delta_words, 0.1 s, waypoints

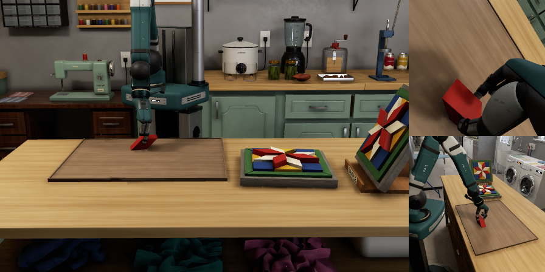R -217 456 1596, -13 98 18, 20 20 -96, 21, tips 15 21 124, 15 71 125, 6 44 66. Base. Camera 506, 0 27 96, 100 1 0

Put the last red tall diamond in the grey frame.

R right 2 up 3 near 12 tipaway 16 cw 1 close 14t501507499i501493499m500501498 B500500500
